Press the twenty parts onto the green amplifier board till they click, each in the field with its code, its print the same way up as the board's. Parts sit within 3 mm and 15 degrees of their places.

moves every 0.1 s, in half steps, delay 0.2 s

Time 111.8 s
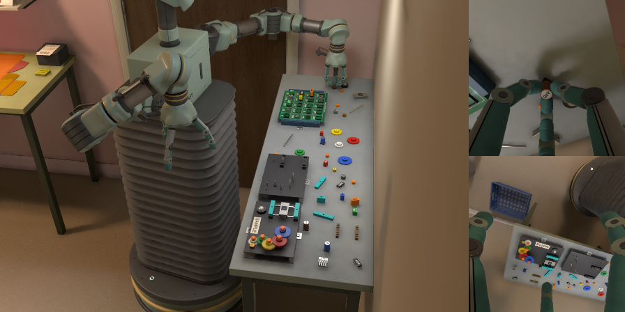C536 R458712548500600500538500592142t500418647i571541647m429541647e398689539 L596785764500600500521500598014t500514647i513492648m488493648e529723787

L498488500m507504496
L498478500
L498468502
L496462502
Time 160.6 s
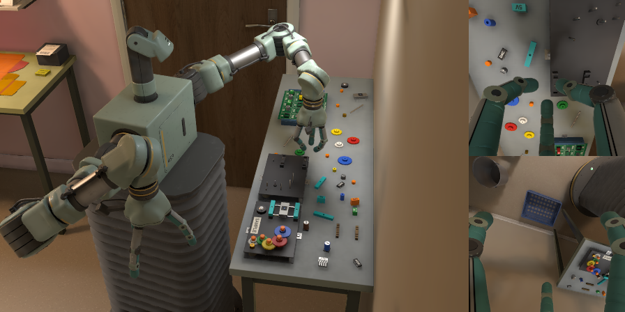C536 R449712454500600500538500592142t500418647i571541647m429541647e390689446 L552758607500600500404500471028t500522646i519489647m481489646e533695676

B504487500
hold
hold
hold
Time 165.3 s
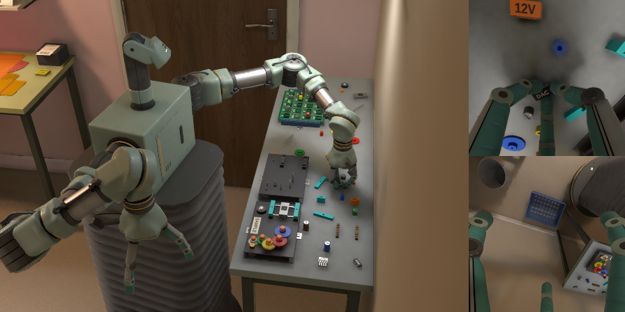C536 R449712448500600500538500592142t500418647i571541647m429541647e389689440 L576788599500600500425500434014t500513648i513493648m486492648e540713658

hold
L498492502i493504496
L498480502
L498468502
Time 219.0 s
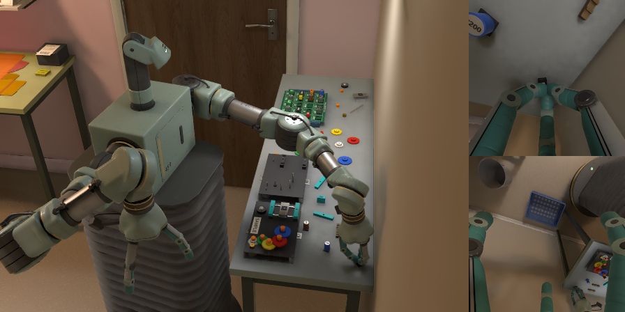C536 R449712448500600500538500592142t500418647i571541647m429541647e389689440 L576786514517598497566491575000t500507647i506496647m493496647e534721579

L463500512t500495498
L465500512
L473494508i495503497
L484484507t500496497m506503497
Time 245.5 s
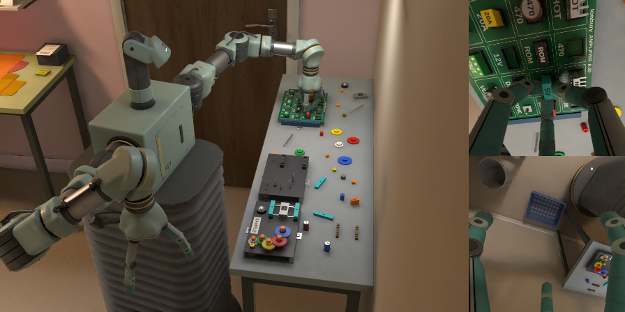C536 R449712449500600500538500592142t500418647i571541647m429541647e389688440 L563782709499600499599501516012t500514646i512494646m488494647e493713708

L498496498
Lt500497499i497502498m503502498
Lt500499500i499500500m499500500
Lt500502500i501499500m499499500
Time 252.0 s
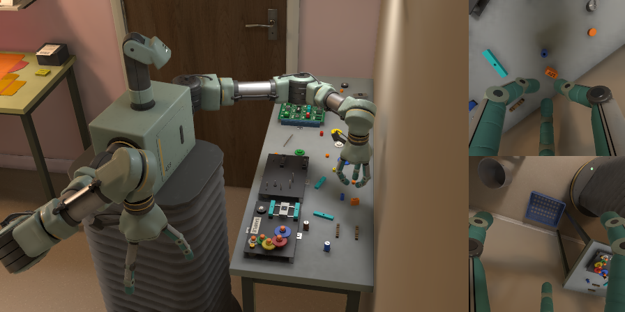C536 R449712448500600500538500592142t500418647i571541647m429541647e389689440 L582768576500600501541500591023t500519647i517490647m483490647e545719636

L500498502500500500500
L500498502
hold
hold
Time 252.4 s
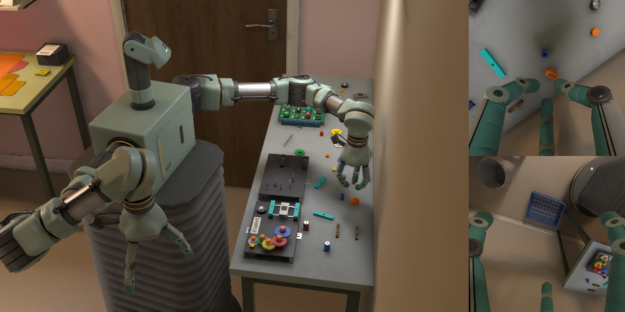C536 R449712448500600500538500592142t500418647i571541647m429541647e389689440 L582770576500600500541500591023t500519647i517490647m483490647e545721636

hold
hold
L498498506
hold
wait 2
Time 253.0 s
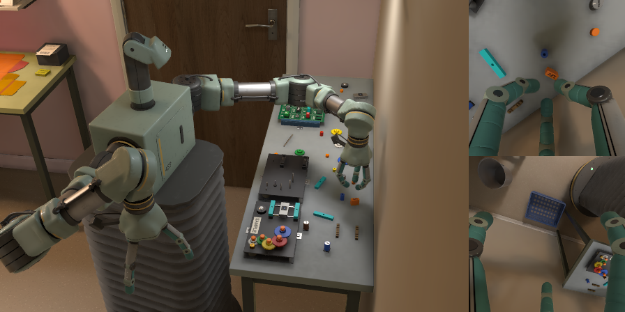C536 R449712448500600500538500592142t500418647i571541647m429541647e389689440 L582770577500600500541500591023t500519647i517490647m483490647e545721636

L500514502
L502530502
L504544502
L504546504
L504548504
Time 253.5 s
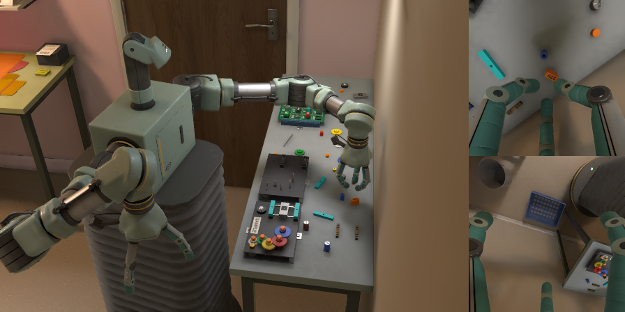C536 R449712448500600500538500592142t500418647i571541647m429541647e389689440 L582772577500600500541500591023t500519647i517490647m483490647e545722636

L504546504
L502544502
L500540502
L498532502
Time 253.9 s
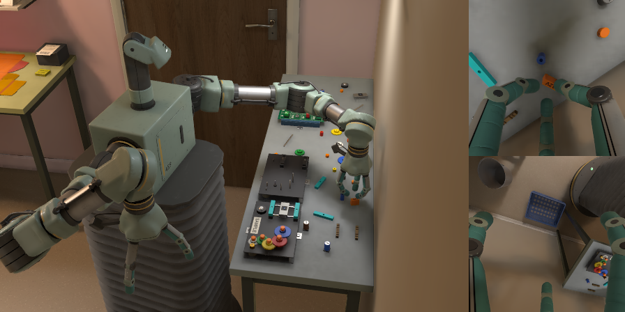C536 R449712448500600500538500592142t500418647i571541647m429541647e389689440 L583780577500600500541500591023t500519647i517490647m483490647e545727636

L500524502
hold
hold
hold
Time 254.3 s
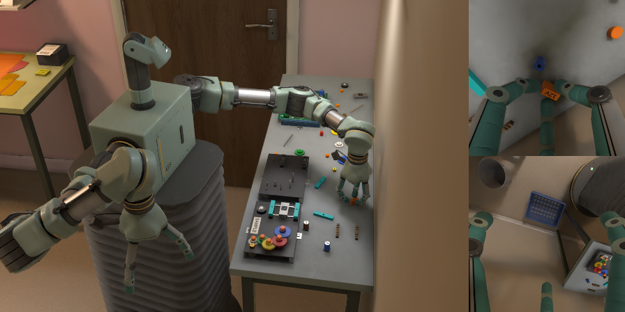C536 R449712448500600500538500592142t500418647i571541647m429541647e389689440 L583786577500600500541500591023t500519647i517490647m483490647e544730636

L498498504t500495500i496502500m504502500
Lm504503500
Lt500494500i495503500m504503500
Lt500494500i495503500m505503500
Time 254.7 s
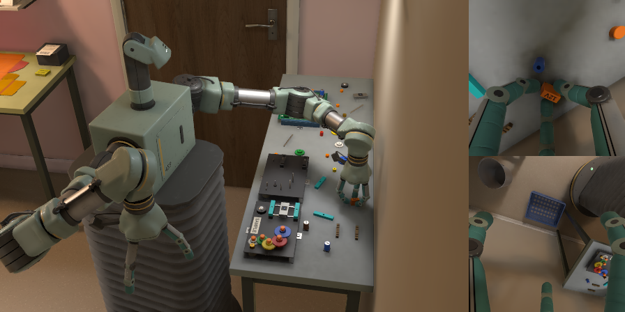C536 R449712448500600500538500592142t500418647i571541647m429541647e389689440 L583787577500600500541500591020t500517647i516491647m484491647e544731636

Lt500494500i495503500m505503500
Lt500498499i499501499m502501499
Lt500496497i495503496m505504496
Lt500494496i492504495m508505495
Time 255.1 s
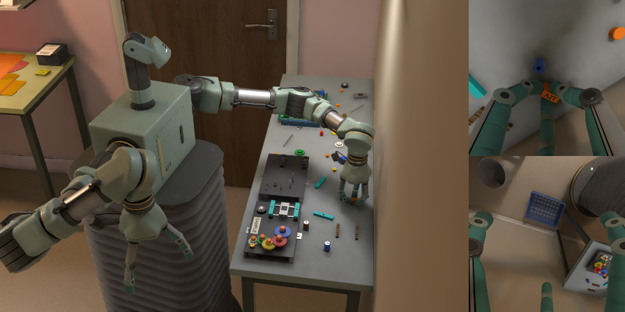C536 R449712448500600500538500592142t500418647i571541647m429541647e389689440 L583787577500600500541500591012t500513648i512493648m487492648e544731636

L500496502i493504496
L498488502
L498478502
L498468502
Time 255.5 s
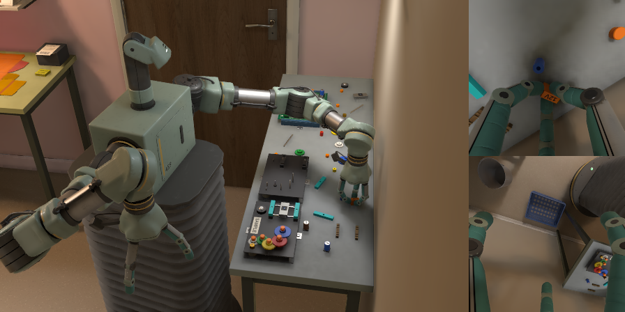C536 R449712448500600500538500592142t500418647i571541647m429541647e389689440 L583787577500600500541500591011t500513647i511494646m488493647e544731636

L498462502
L498470502
L500480502
hold
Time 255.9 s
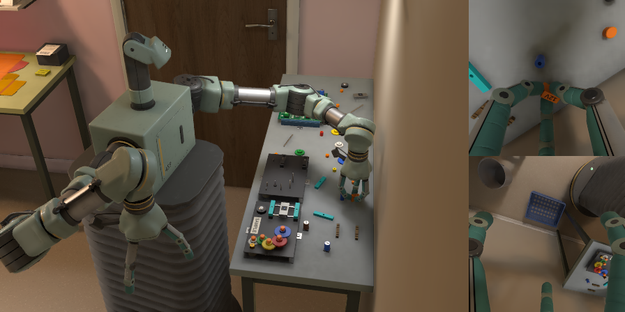C536 R449712448500600500538500592142t500418647i571541647m429541647e389689440 L583782577500600500541500591011t500513647i511494646m488493647e544729636

hold
hold
L495484520500494500500
L489472541500488500500
L483468575500478500500
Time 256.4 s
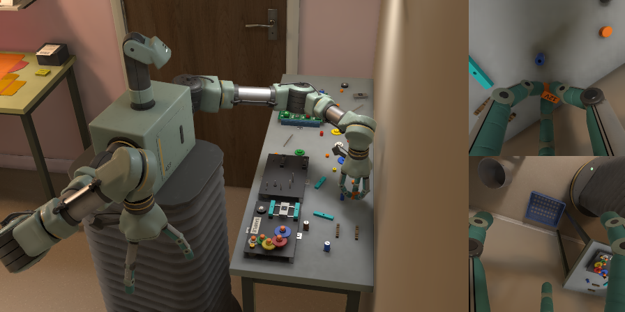C536 R449712448500600500538500592142t500418647i571541647m429541647e389689440 L583781577500600500541500591011t500513647i511494646m488493647e545727636

L478476603500474500500
L474486627500470500500
L473490639500468500500i494503497m507506496e461508616
L471492641500466500500
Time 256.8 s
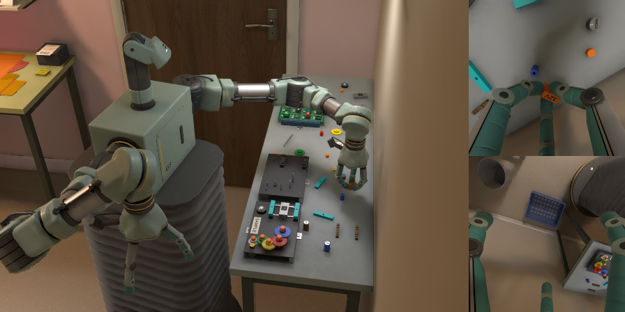C536 R449712448500600500538500592142t500418647i571541647m429541647e389689440 L581777586500600500532500595011t500513647i511494646m488493647e543726645

L471494641502466500500
L471494641502466500500
L471494643502466500500
L471492643500466500500
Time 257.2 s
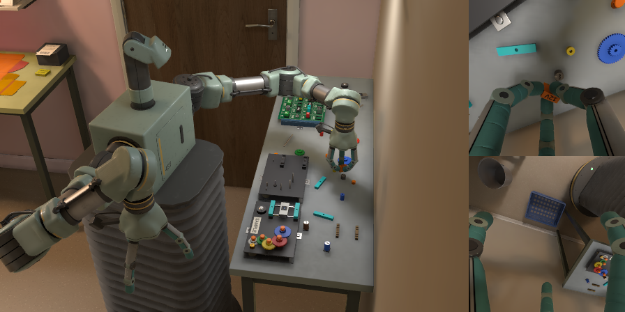C536 R449712449500600500538500592142t500418647i571541647m429541647e389689440 L577776609501600500514500599011t500513647i511494646m488493647e536727665

L469492642500466500500
L469492640500466500500
L469492640502466500500
L471492641502466500500
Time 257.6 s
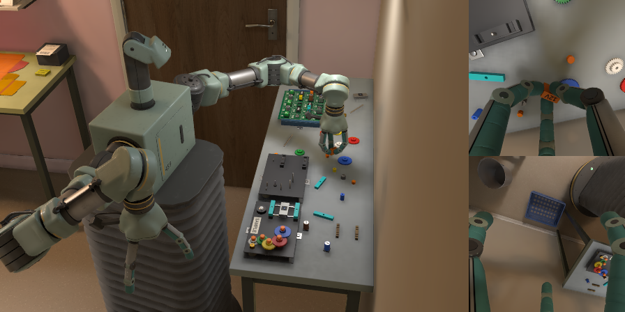C536 R449712449500600500538500592142t500418647i571541647m429541647e389689440 L573775632501600501495499600011t500513647i511494646m488493647e525725683

L471492641502466500500
L471492641502466500500
L469492640502468500500
L469492640502468500500
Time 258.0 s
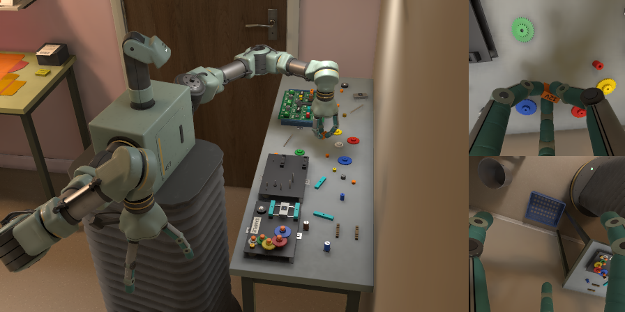C536 R449712449500600500538500592142t500418647i571541647m429541647e389689440 L568774655500600502475499597011t500513647i511494646m488493647e512721696

L469492640502466498500
L471492641500466498500
L471492641500466498500
L471492641500466498500
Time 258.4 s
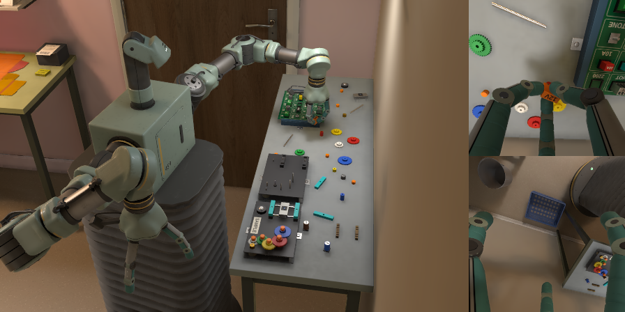C536 R449712449500600500538500592142t500418647i571541647m429541647e389689440 L564773678500600502458498591011t500513647i511494646m488493647e499714705

L470492638502466498500
L470494634502468498500
L472498627502470498500
L478510605502474498500
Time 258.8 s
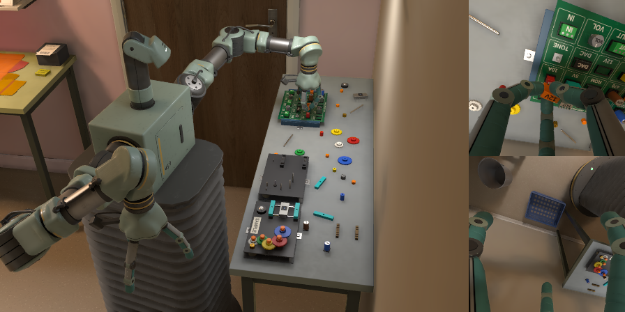C536 R449712449500600500538500592142t500418647i571541647m429541647e389689440 L559773701500600502441498580011t500513647i511494646m488493647e489708709

L483522579502478498500
L487534547502484500500
L493536522500488500500
L496528506500494500500i495503498
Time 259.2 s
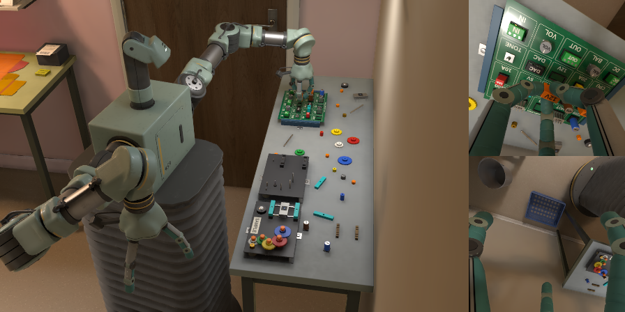C536 R449712449500600500538500592142t500418647i571541647m429541647e389688440 L556774720501600503429498570011t500513647i511494646m488493647e486706711

L498514500
hold
hold
hold
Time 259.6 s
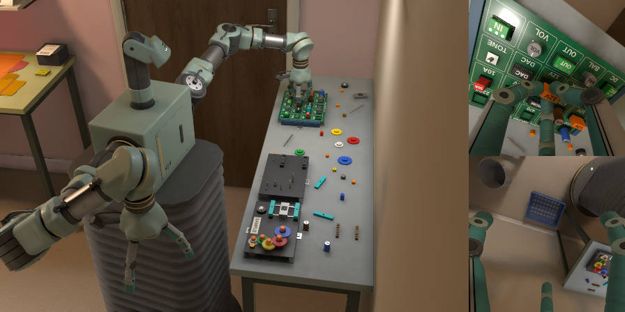C536 R449712449500600500538500592142t500418647i571541647m429541647e389688440 L555779722500600503425498566011t500513647i511494646m488493647e486707710

hold
hold
L498496496
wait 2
L496496498
hold
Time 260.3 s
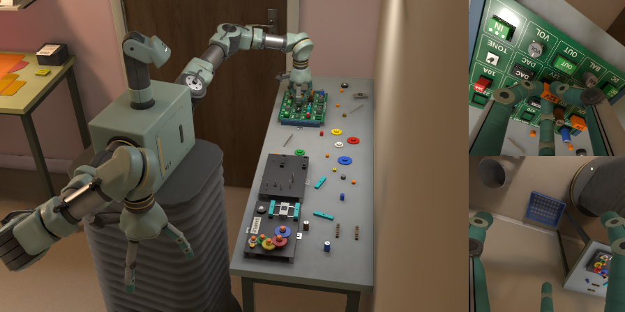C536 R449712449500600500538500592142t500418647i571541647m429541647e389688440 L555779722500600503425498566011t500513647i511494646m488493647e486707710

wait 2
L498502500498502502500
L498504500
L498508500498502504500
L498506500
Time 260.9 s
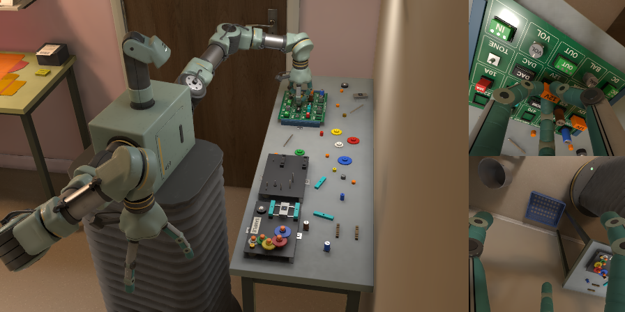C536 R449712449500600500538500592142t500418647i571541647m429541647e389688440 L555779722500600503425498566011t500513647i511494646m488493647e486707710

L498506500
L498504500
hold
hold
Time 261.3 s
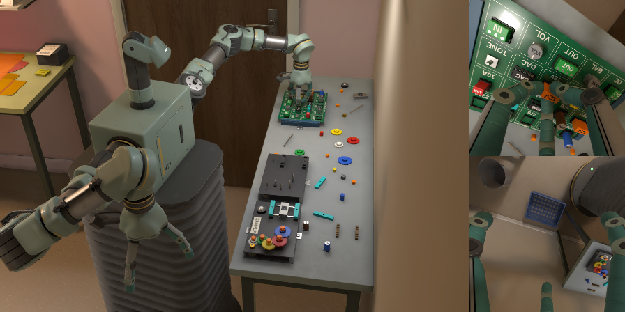C536 R449712449500600500538500592142t500418647i571541647m429541647e389688440 L555781722499600502426497567011t500513647i511494646m488493647e487708710

hold
hold
Lt500495498i497503498m506505497
Lt500498499i499501499m502502499
Lt500501500i501500500m499500500
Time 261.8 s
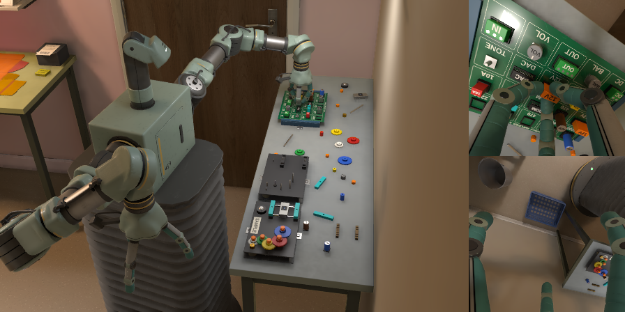C536 R449712449500600500538500592142t500418647i571541647m429541647e389688440 L555782722499600502426497567011t500513647i511494646m488493647e488708710

Lt500502500i502499500m498499500
Lt500503500i503498500m497498500
Lt500503500i503498500
Lm498499500
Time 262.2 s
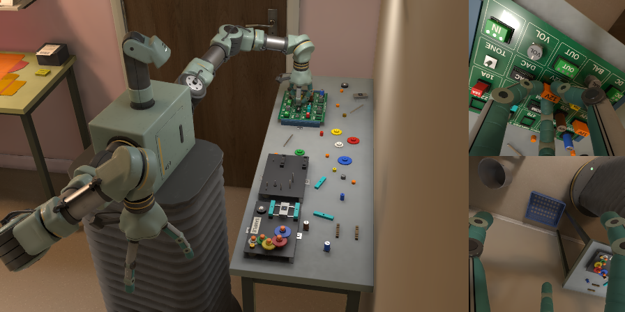C536 R449712449500600500538500592142t500418647i571541647m429541647e389688440 L555782722499600502426497567014t500515647i512493646m486492647e488708710

Lt500502500
L498496498
L498488498m501500500
L498478498t500499499i499500499m501501499
L498470500t500495498i495503498m506503497
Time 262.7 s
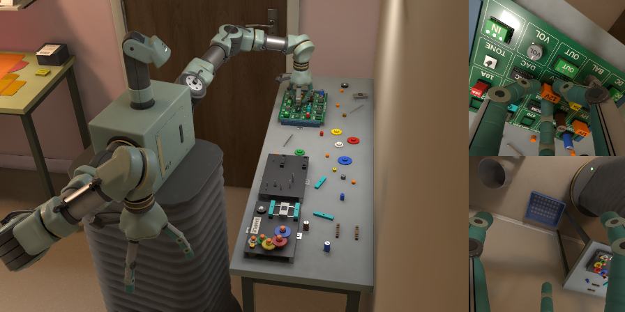C536 R449712449500600500538500592142t500418647i571541647m429541647e389688440 L555782722499600502426497567020t500518647i515491647m484491647e488708710

L498470500t500496500i497502500m503502500
L498476502498500498500t500496501i497502501m503502501
L498482504t500497501i498501501m502501501
L500488506498500498500t500495500i496502500m504502500
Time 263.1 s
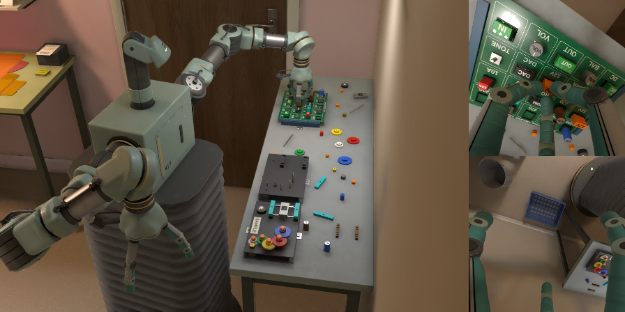C536 R449712449500600500538500592142t500418647i571541647m429541647e389688440 L555778722499600502426498567012t500514646i512493646m488493646e487707710

L500492506498500498500t500495500i496503500m505503500
L500498506t500495500i496502500
L500502506498500498500t500495500i496502500m504503500
L498506504t500496500i495503500m505503500
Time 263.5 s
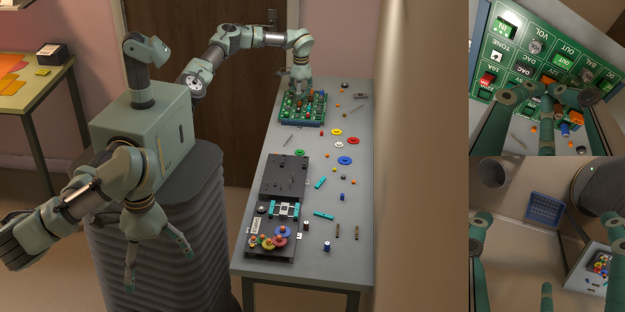C536 R449712449500600500538500592142t500418647i571541647m429541647e389688440 L555776723500600501426499567004t500509647i509495647m491495647e487707710

L498508502498500500500t500496498i496503498m505503498
L498512500t500495497i494504496m507504496
L498516500t500494497i494504496m507504496
L498520498
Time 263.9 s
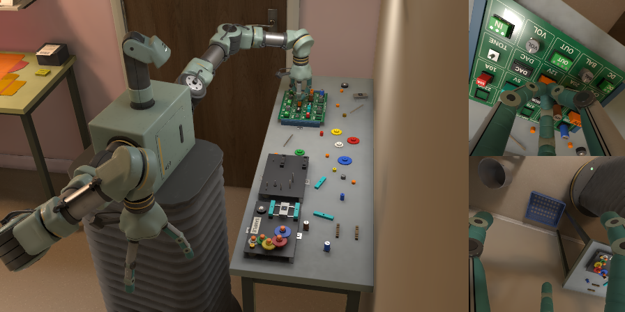C536 R449712449500600500538500592142t500418647i571541647m429541647e389688440 L555778723500600500426500567000t500507648i507496648m493496648e487707710

L496528498t500492496i491505495m509505495
L498532498
L498536498
L498536500
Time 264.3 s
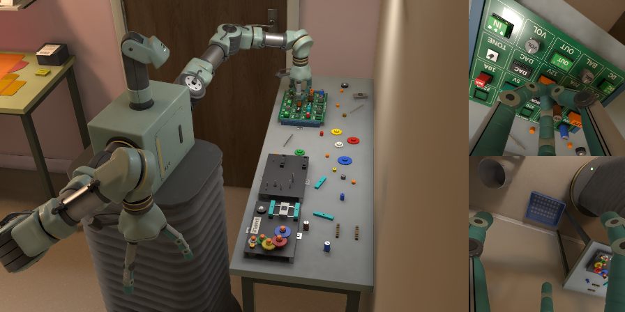C536 R448712448500600500538500592142t500418647i571541647m429541647e389688440 L555778723501600501426501567000t500506647i506496647m494496647e487707710

hold
hold
hold
L498514500
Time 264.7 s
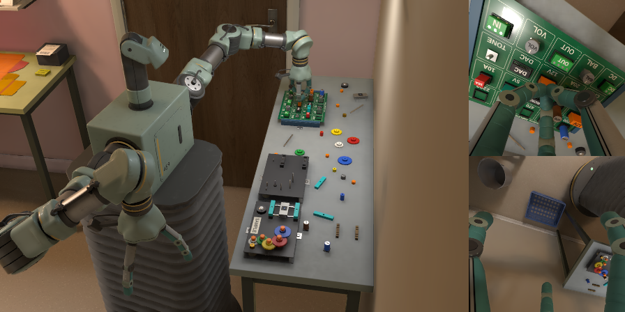C536 R448712448500600500538500592142t500418647i571541647m429541647e389688440 L555778723502600501426501567000t500506646i506496646m494496647e487707710

L498492498t500493497
L498468498498506504500t500498498i496503497m504503497e498500502
L500446492500514502500t500507499i505498499m496498499e494498502
L506440462500524500500t500513500i510495500m490495500
L513452425500536498500t500512500i510494500m490494500
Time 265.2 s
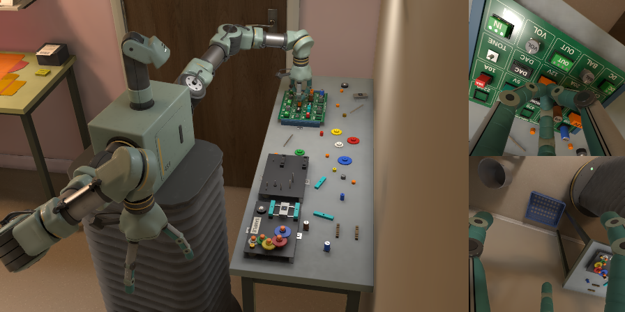C536 R449712449500600500538500592142t500418647i571541647m429541647e389688440 L555778723500600500426500568000t500506647i506496647m494496647e487707710

L521472391500544500500
L526488375500548500500
L528498369500548500500
L528502369500548500500
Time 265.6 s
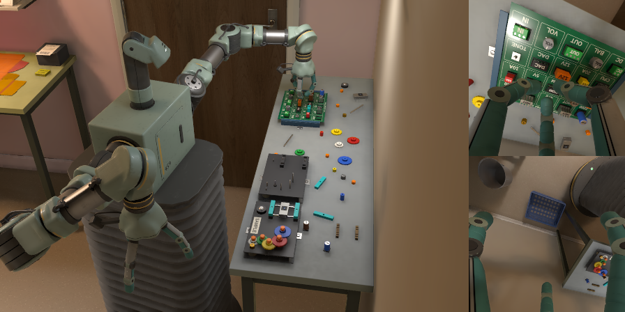C536 R448712449500600500538500592142t500418647i571541647m429541647e389688440 L557770714500600500439500579021t500519646i515491646m485491646e487707710

L528502369500548500500
L528500369500550500500
L528500369498550500500
L528500369498550500500
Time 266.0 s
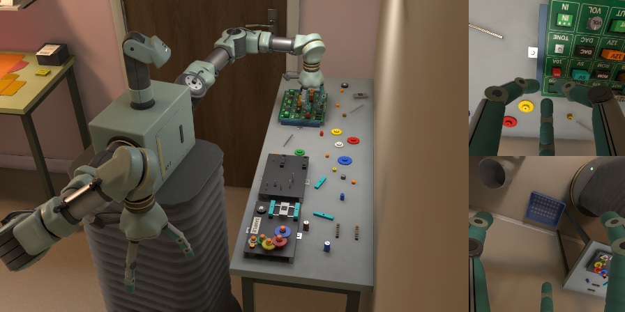C536 R449712449500600500538500592142t500418647i571541647m429541647e389688440 L562770693500600500463499593024t500520646i517490646m483490646e494711707

L528502369498548500500
L528502369500548500500
L528502369500548500500e578528441
L528502369500550500500e578522435
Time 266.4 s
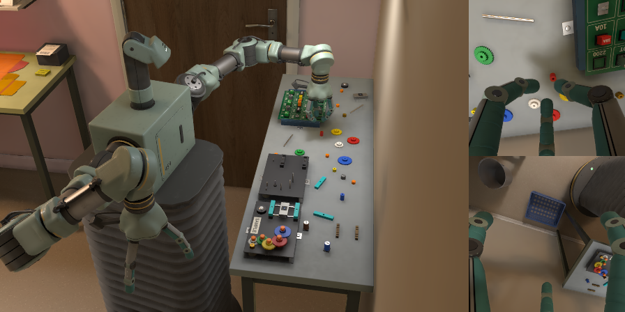C536 R449712449500600500538500592142t500418647i571541647m429541647e389688440 L567770671500600500490500600024t500520646i517490646m483490646e504717702

L528500369500550498500e576518431
L528500369500550498500e577518423
L528500369500548500500e575516416
L528502369500548500500e571514412
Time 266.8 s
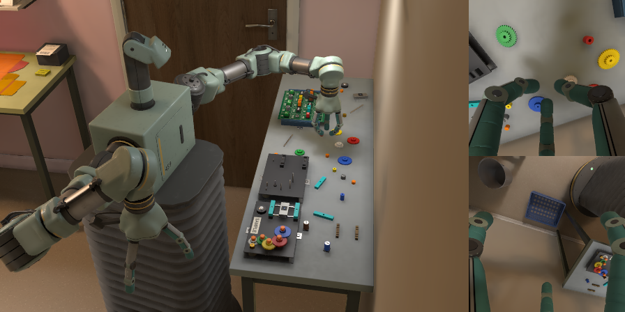C536 R449712449500600500538500592142t500418647i571541647m429541647e389689440 L573771650500600500519500598024t500520646i517490646m483490646e517722692

L526502373500548500500e568512408
L526504377500546500500
L523508391500542500500
L520514407498536500500
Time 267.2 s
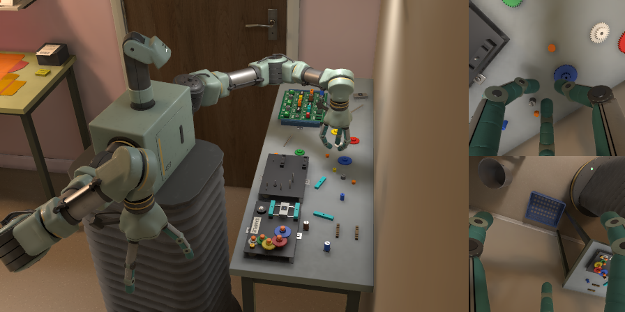C536 R449712449500600500538500592142t500418647i571541647m429541647e389689440 L577772628500600500545500589024t500520646i517490646m483490646e529724678

L512526441498528498500
L506532468498520498500
L500528492
L500514500500506500500
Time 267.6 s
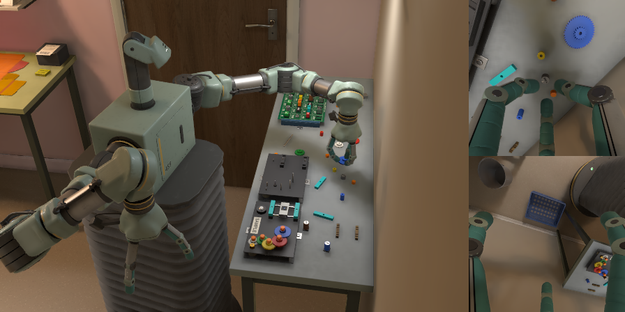C536 R449712448500600500538500592142t500418647i571541647m429541647e389689440 L581774612500600500563500577024t500520646i517490646m483490646e536725665

L498504502
hold
hold
hold
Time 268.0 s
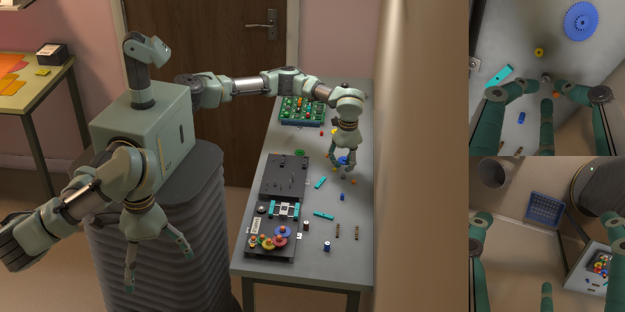C536 R449712449500600500538500592142t500418647i571541647m429541647e389689440 L581778611500600500567500574024t500520646i517490646m483490646e536727664

hold
L498498504
hold
hold
hold
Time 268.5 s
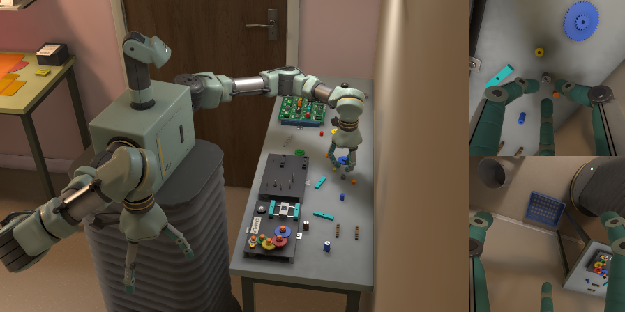C536 R449712449500600500538500592142t500418647i571541647m429541647e389689440 L581778611500600500567500574024t500520646i517490646m483490646e536727664

L498510500
L498522500
L498532500
L498534500
L498534500
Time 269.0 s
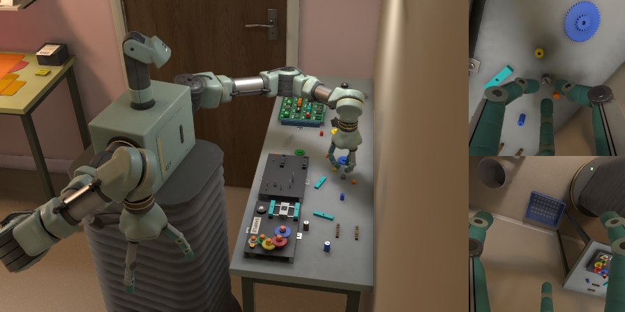C536 R449712449500600500538500592142t500418647i571541647m429541647e389689440 L581780611500600500567500574024t500520646i517490646m483490646e536728664

L498534500
L498530502
L498522502
L498512502
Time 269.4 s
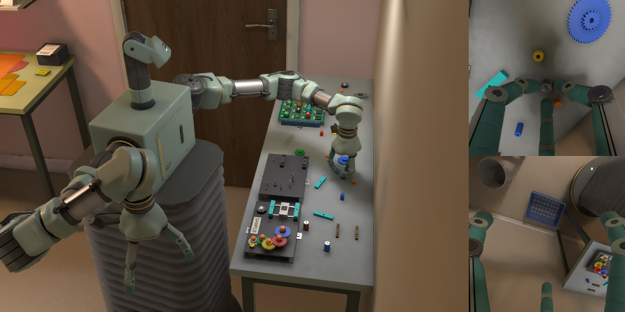C536 R449712449500600500538500592142t500418647i571541647m429541647e389689440 L581785610500600500567500574024t500520646i517490646m483490646e535731664

hold
hold
Lt500497500i497502500m503502500
Lt500496500m504502500
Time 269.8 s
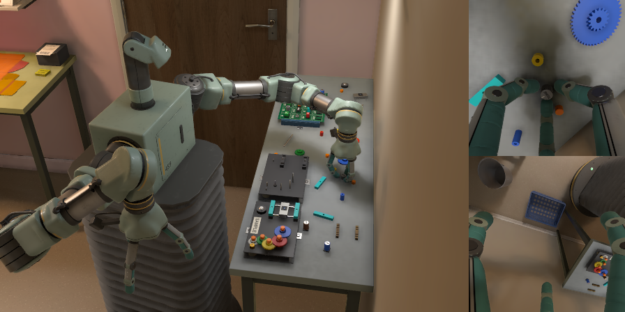C536 R449712449500600500538500592142t500418647i571541647m429541647e389689440 L581789610500600500567500574024t500520646i517490646m483490646e535733664

Lt500496500i497502500
Lt500496500i496502500m504502500
Lt500496500i497502500m504502500
Lt500496500i496502500m504502500
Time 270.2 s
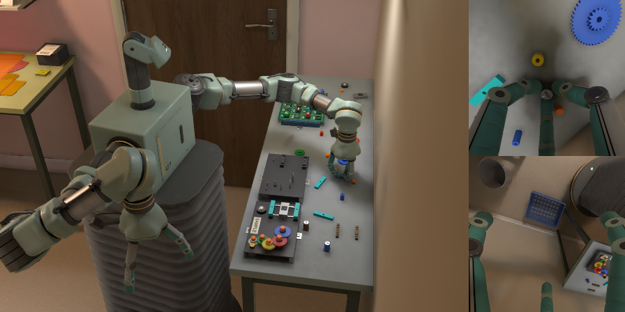C536 R449712449500600500538500592142t500418647i571541647m429541647e389689440 L581789610500600500567500574016t500516646i514492646m486492646e535733664

Lt500498499i498502499m502502499
Lt500496497i493504496m506504496
L500498502m507504496
L500490502
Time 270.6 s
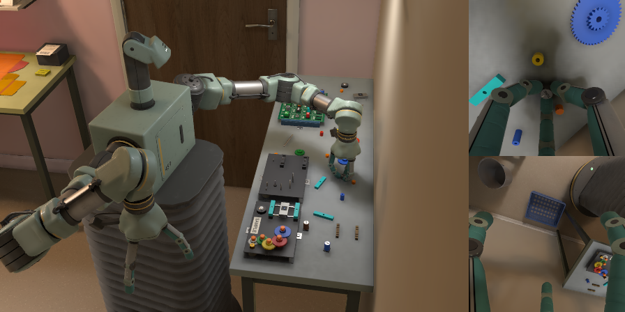C536 R449712448500600500538500592142t500418647i571541647m429541647e389689440 L581789610500600500567500574014t500514647i513492647m487493647e535733664

L498480502t500495498i495503497m506503497
L498468500
L498462502
L498468502
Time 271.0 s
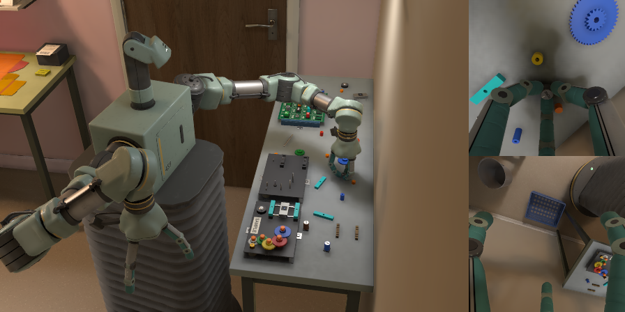C536 R449712449500600500538500592142t500418647i571541647m429541647e389689440 L581787610500600500567500574012t500514646i512493646m488493646e535733664

hold
hold
hold
hold
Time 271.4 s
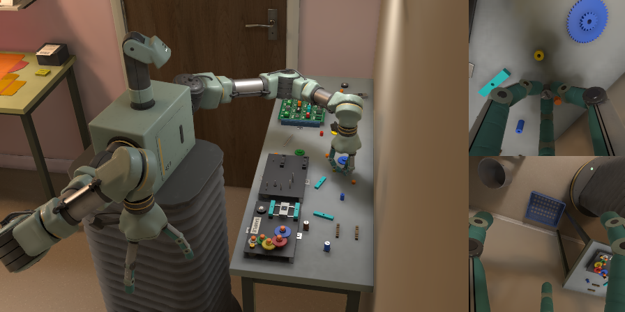C536 R449712449500600500538500592142t500418647i571541647m429541647e389689440 L581783610500600500567500574012t500514646i512493646m488493646e536730664

L493482516500484500500
L488470537500468500500
L476464573500446500500
L466472604502432502500
L456480630502418502500
